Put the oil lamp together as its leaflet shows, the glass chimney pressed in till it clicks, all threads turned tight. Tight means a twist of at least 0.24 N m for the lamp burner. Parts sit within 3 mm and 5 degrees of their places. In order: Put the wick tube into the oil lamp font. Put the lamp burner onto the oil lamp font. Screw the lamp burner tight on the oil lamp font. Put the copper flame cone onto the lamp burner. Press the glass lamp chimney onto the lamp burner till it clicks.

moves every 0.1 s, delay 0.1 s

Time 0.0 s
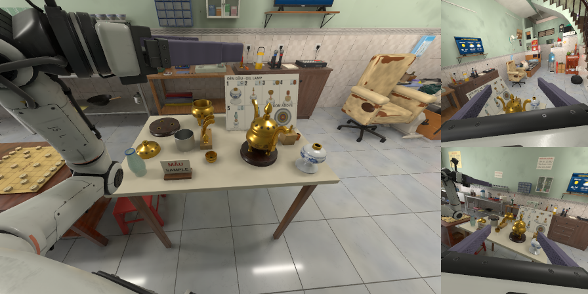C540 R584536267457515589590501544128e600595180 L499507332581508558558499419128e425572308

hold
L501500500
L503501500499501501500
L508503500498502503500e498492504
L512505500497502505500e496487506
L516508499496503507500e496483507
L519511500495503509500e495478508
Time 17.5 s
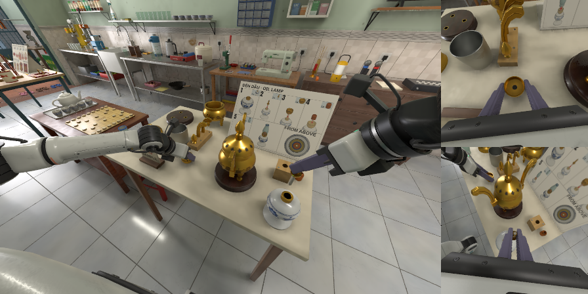C540 R549569311475586544587499549011e618554250 L464616371519582555594500467053e388548296

R495503489
hold
hold
hold
R500508500
R500516500
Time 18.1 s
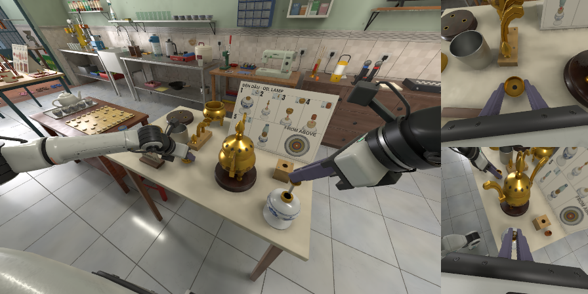C540 R547570307473587542584500554011e619554247 L464616371518582555594500467053e388548296

R500522500
R500525500
R500524500
R500520500
R500516500
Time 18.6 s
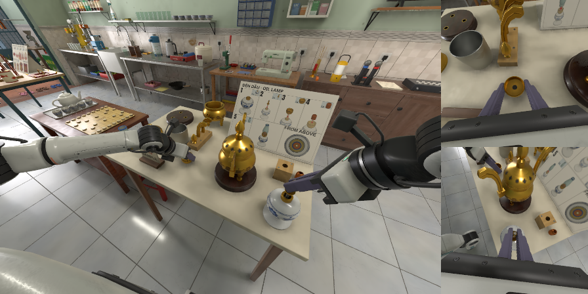C540 R547582307473586542584500554011e620560242 L464616371519582554594500467053e388548296

R500511500
R500505500
hold
hold
R500502500499500500540
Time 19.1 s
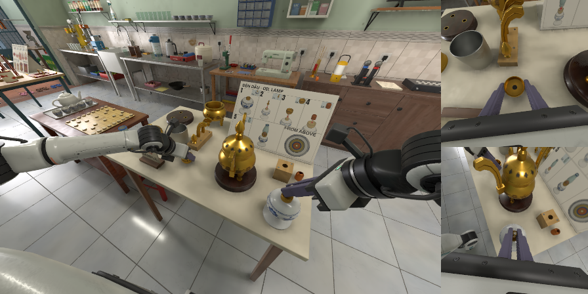C540 R547586307473586542584500554011e621562240 L464616371518582555594500467053e388548296

R500502500499500500540
R500502500500500500540
R500502500500500500540
R500501500500500500540
R500500500500500500528
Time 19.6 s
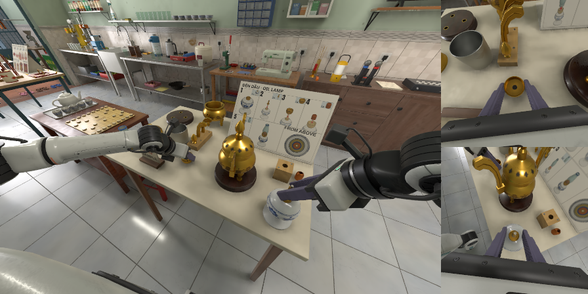C540 R547587307472586542584500554051e621562240 L464616371519582554594500467053e388548296

hold
hold
hold
hold
R500499500501499501540 L499496499
